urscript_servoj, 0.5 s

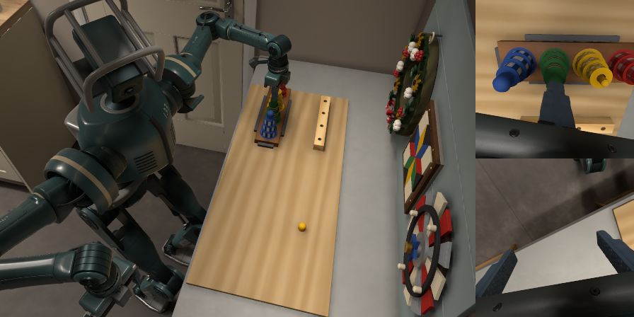R joints 28 106 -9 125 -67 98 -148, 290 -391 239, 0 0 -100, 0 100 0, 110. L joints 92 107 -83 120 94 -98 16, 270 482 155, 0 1 -100, -4 100 1, 0. Torso joints 343. Base. Camera 660 -532 1121, -30 56 -78, 88 48 0
servoj([0.4946, 1.8426, -0.1602, 2.1827, -1.1714, 1.7083, -2.5915]) # right
rq_move(0) # right
servoj([1.5971, 1.8735, -1.4401, 2.1016, 1.6382, -1.7064, 0.2765]) # left
rq_move(255) # left
set_torso([0.343])
set_base([0.000, 0.000, 0.0000])

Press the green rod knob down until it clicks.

servoj([0.4879, 1.8418, -0.1509, 2.1807, -1.1702, 1.7112, -2.5904]) # right
servoj([1.6041, 1.7857, -1.3763, 2.1076, 1.6817, -1.7727, 0.3767]) # left
rq_move(169) # left
set_base([0.000, 0.000, -0.0001])
